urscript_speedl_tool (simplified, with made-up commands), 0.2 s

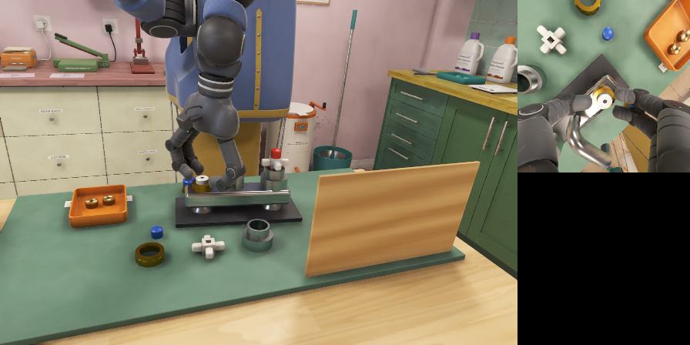R -88 322 663, -12 99 8, -82 -14 55, 32, tips 0 -29 159, 15 25 161, -15 25 160. Base. Camera 410, 3 41 91, 100 -6 0

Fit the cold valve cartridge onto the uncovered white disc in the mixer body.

speedl(in_tool([0.000, 0.003, -0.017, 0.07, 0.02, 0.00]), a=5)
rq_move(205)
set_thumb([0.000, 0.000, 0.000])
set_index([0.000, 0.000, 0.000])
set_middle([0.000, 0.000, 0.000])
set_base([0.000, 0.000, 0.00])
